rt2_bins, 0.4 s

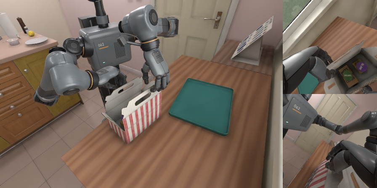R 477 -151 201, -12 41 -90, -26 86 43, 6, tips 17 36 124, 25 58 125, 6 58 125, -14 58 121. L 588 -57 226, -32 -5 -95, -93 -15 32, 25, tips 18 -31 121, 26 -71 124, 6 -74 124, -15 -76 121. Base. Camera 925 -314 539, -64 41 -65, 57 82 -5

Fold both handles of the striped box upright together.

0 143 131 124 128 128 128 239 128 128 128 128 128 128 128 128 128 128 128 128 97 123 119 133 105 128 134 127 135 129 128 122 129 128 126 128 128 126 128 128 128 128
